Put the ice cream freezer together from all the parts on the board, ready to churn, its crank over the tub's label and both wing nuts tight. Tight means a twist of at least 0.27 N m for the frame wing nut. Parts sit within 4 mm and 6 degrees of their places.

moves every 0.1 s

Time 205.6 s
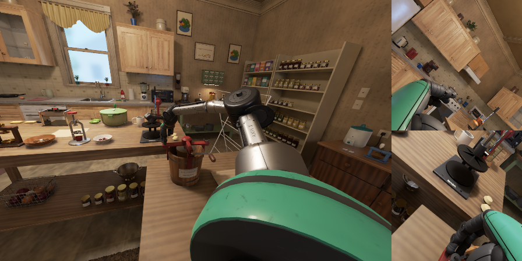C520 R462582419497600500474499597013t515531624i523557624m506561625r490540560l479540554e532517343 L360536236456491589586526545096t515512623i521394624m504394625r487393622l472396602e453615195 E440518

R502502501499555513500r500501497l500501498e475477490
R503502500502555516500i500499500l500501498
R503502498506555516500l500501498e482489493
R502502497508555514500r499501499e482501499
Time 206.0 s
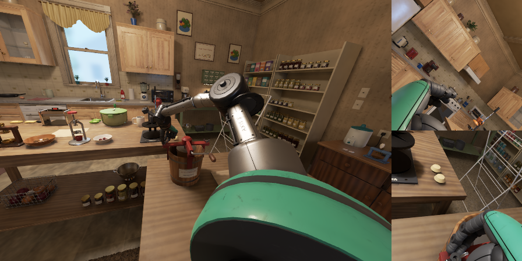C520 R463582419478597513549500587012t515532624i524557624m507561625r490541557l478542551e522511340 L360536236456491589586526545096t515512623i521394624m504394625r487393622l472396602e454615195 E440518

R501502498508556510500m499495499e472513503
R500503498506552505500e464520503
R499503498503533502500i499499500r500502499
hold
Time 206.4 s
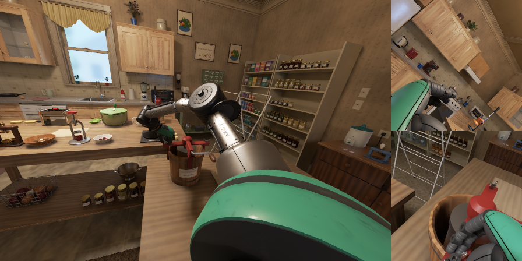C520 R463582419486592536593500538012t516532624i523557624m506560625r490542556l478542551e509518341 L360536236456491589586525545096t515512623i521394624m504394625r487393622l472396602e454615195 E440518

R500503500499502500500
hold
hold
R500502499499498500500t500506499m500498499
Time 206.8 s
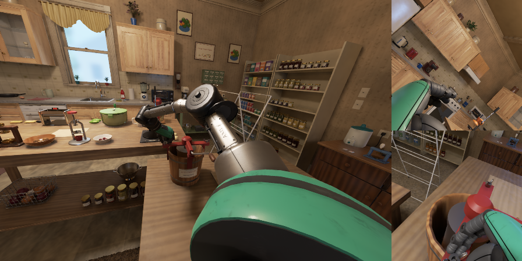C520 R463582419486592536593500536012t516531624i523557625m506559625r490543556l478542551e508518341 L360535236456491589586526545096t515512623i521394624m504394625r487393622l472396602e454615195 E440518

R501502498499494500500t500502500m500499500
R501498499499485500500t500499500i500501500m500501500
R501493500498474499500t499499500i500502500m500502500
R500489502495461495500t499498500i500502500m500502500
